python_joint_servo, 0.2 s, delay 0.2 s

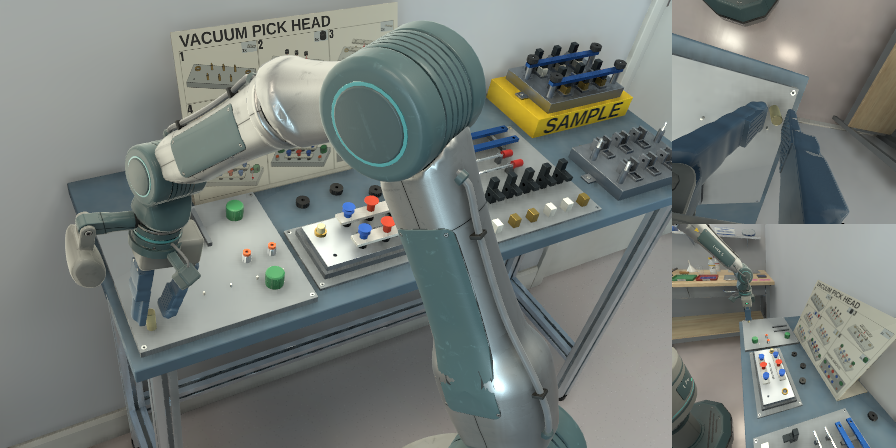R joints -23 25 110 15 41 15, 497 240 39, 1 19 -98, 6 98 19, 22. Torso joints 104. Camera -151 403 824, 60 -44 -67, -51 -86 11
arm.servo_j([-0.396, 0.431, 1.921, 0.260, 0.718, 0.263])
arm.gripper.move(0.022)
torso.move(0.104)

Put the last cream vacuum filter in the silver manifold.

arm.servo_j([-0.394, 0.437, 1.928, 0.264, 0.706, 0.257])
